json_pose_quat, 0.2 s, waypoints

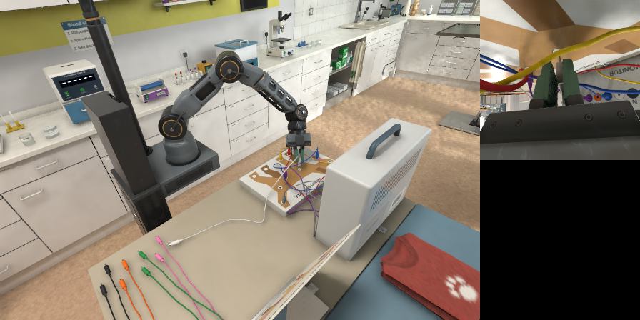R 404 -376 78, -34 -41 -85, 77 -64 0, 11. Base. Camera -299 -886 699, 49 65 -58, 75 -65 -8
{"arm": {"position": [0.404, -0.376, 0.078], "rotation": [0.118, 0.871, 0.405, -0.250], "gripper": 0.011}, "base": [0.000, 0.000, 0.000]}

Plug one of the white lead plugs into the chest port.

{"arm": {"position": [0.404, -0.375, 0.069], "gripper": 0.000}}
